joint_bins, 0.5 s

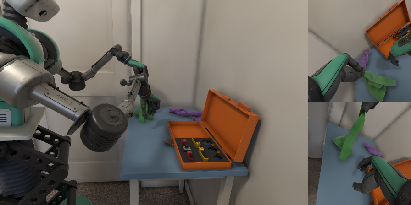R joints 60 24 -61 99 41 -70 25, 530 27 846, 0 0 -100, 80 60 0, 45, tips 15 17 124, 24 77 125, 7 77 125, -10 41 66, -22 39 60. L joints 42 41 -18 118 44 -81 18, 554 190 984, 20 -7 -98, -93 30 -21, 0, tips 14 -42 125, 24 -47 124, 6 -53 127, -10 -43 56, -22 -42 50. Torso joints 222. Base. Camera 242 -723 1175, 37 87 -31, 92 -38 3

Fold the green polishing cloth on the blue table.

128 128 128 128 128 128 128 119 128 128 128 128 128 128 128 128 128 128 128 128 128 128 128 130 128 129 130 128 127 129 0 128 128 128 128 128 128 128 128 128 128 128 128 128 128 128 128 128 128 128
